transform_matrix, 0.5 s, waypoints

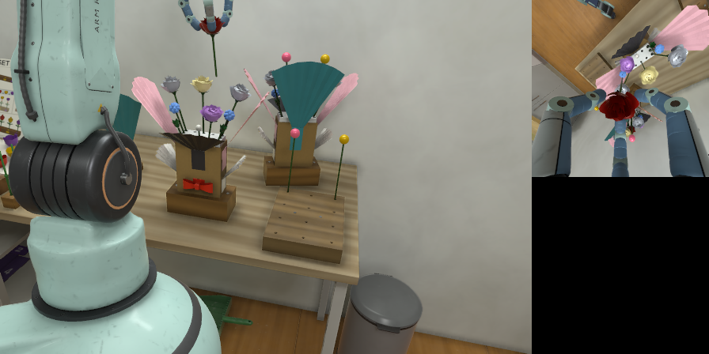R 359 -247 456, -6 -16 -98, 99 -15 -4, 47, tips 0 -32 146, 27 16 147, -27 16 147. Base. Camera -524 -73 570, 83 -31 -47, -31 -95 7
matrix: 0.139 0.989 -0.059 0.359 0.975 -0.147 -0.165 -0.247 -0.172 -0.035 -0.985 0.456; gripper: 0.047; thumb: 0.000 -0.032 0.146; index: 0.027 0.016 0.147; middle: -0.027 0.016 0.147
base: 0.000 0.000 0.000

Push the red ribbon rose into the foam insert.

matrix: -0.350 0.937 -0.010 0.398 0.919 0.342 -0.196 -0.177 -0.180 -0.077 -0.981 0.342; gripper: 0.045; thumb: 0.000 -0.031 0.146; index: 0.026 0.016 0.146
